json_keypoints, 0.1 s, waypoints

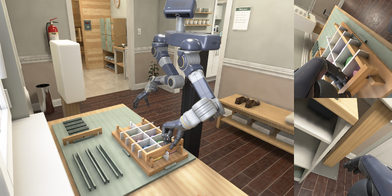R 211 -240 786, 0 0 -100, 100 0 0, 96, tips 15 -12 123, 21 106 124, 4 106 125, -13 107 122, -28 104 102. L 331 525 953, 32 8 -94, -24 97 0, 6, tips 15 -35 125, 24 -56 126, 7 -56 125, -9 -40 60, -20 -38 54. Base. Camera 656 1145 1448, -31 -87 -37, -94 33 1
{"right": {"points": [211.6, -239.8, 905.9, 153.2, -239.6, 786.0, 269.2, -240.0, 785.7], "thumb": [15.0, -12.1, 123.1], "index": [21.1, 105.7, 124.2], "middle": [4.0, 106.3, 125.3], "ring": [-12.5, 106.7, 121.6], "little": [-28.1, 104.4, 102.2]}, "left": {"points": [293.0, 515.9, 1066.6, 328.4, 537.9, 953.3, 334.5, 512.5, 953.3], "thumb": [15.1, -35.0, 124.6], "index": [24.1, -56.1, 126.0], "middle": [6.8, -56.1, 125.4], "ring": [-9.2, -39.5, 59.8], "little": [-20.1, -37.7, 54.3]}, "base": [0.0, 0.0, 0.000]}

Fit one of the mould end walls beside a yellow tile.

{"right": {"points": [211.3, -240.3, 905.8, 153.4, -239.8, 785.8, 269.4, -240.3, 785.9]}, "left": {"points": [293.3, 515.5, 1061.8, 328.8, 534.7, 948.3, 333.7, 515.3, 948.3], "thumb": [15.8, -42.2, 122.3], "index": [23.1, -51.4, 124.3], "middle": [6.4, -51.9, 123.5], "ring": [-9.5, -39.8, 60.1], "little": [-19.5, -37.7, 54.2]}, "base": [0.4, -0.3, 0.000]}
